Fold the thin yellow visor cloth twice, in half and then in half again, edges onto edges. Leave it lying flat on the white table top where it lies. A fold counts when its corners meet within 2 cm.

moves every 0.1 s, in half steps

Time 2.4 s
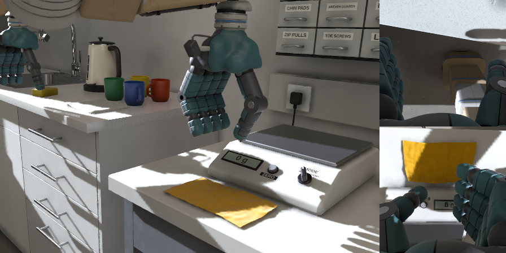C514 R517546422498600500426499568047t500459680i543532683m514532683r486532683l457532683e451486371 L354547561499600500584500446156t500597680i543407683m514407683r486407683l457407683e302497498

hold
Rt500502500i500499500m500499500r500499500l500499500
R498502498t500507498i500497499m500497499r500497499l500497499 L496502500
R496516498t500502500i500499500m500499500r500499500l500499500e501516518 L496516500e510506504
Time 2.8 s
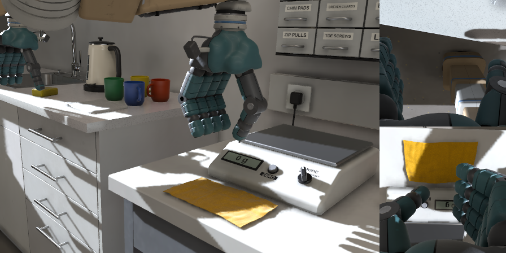C514 R517547421499600500426499568043t500463680i543532683m514532683r486532683l457532683e451486370 L354547561499600500584500446156t500597680i543407683m514407683r486407683l457407683e302497498

R496532498i500501500m500501500r500501500l500501500e501534516 L496534498e510526504
R496542498e501544518 L496546496e510536504
R496542498e501542518 L498546498e510534504
R496540498e501540518 L498542498e510532504
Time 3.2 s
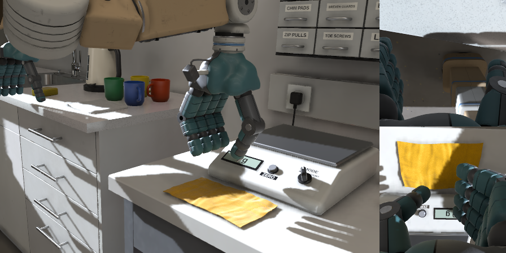C514 R517558421499600500426500568042t500464680i543532683m514532683r486532683l457532683e451496370 L354559561499600500584500446156t500597680i543407683m514407683r486407683l457407683e302506498

R496530498e501538516 L496532496e510530506
R496512498e503522516 L496514496e508516506
hold
R496494498
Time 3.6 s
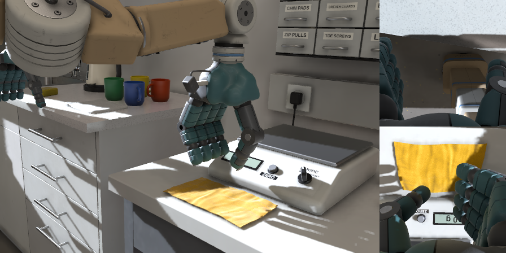C514 R517561421500600500426500568042t500464680i543532683m514532683r486532683l457532683e451502370 L354562561499600500584500446156t500597680i543407683m514407683r486407683l457407683e302512498

hold
hold
hold
R494506496500502498500
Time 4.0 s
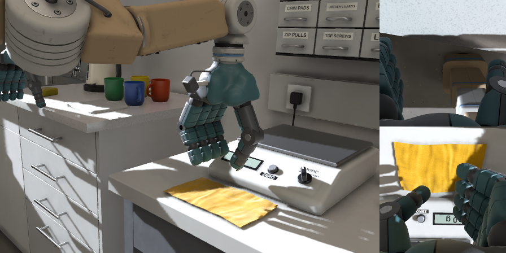C514 R517561421499600500426500568042t500464680i543532683m514532683r486532683l457532683e451501370 L354562561499600500584500446156t500597680i543407683m514407683r486407683l457407683e302512498

R492518490
R491530484
R491534482
R491536484500502500500
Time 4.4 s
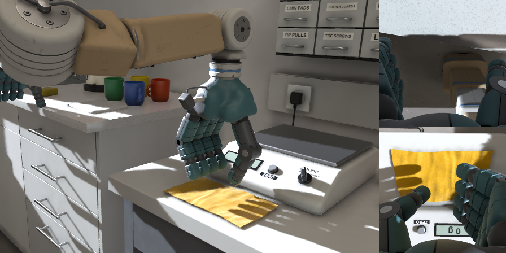C514 R516568418500600500427500568042t500464680i543532683m514532683r486532683l457532683e450505368 L354562561499600500584500446156t500597680i543407683m514407683r486407683l457407683e302512498

R492532488
R494526492
R496522494
R496516498
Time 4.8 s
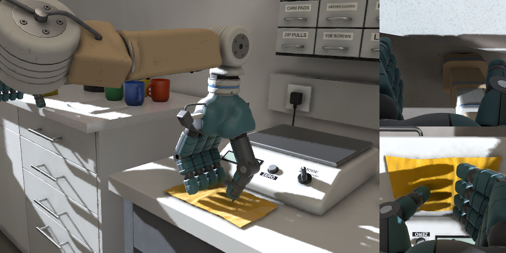C514 R515576417500600500428500569042t500464680i543532683m514532683r486532683l457532683e448507367 L354562561499600500584500446156t500597680i543407683m514407683r486407683l457407683e302512498

R496508498
R496504498
R496502498
R496502498
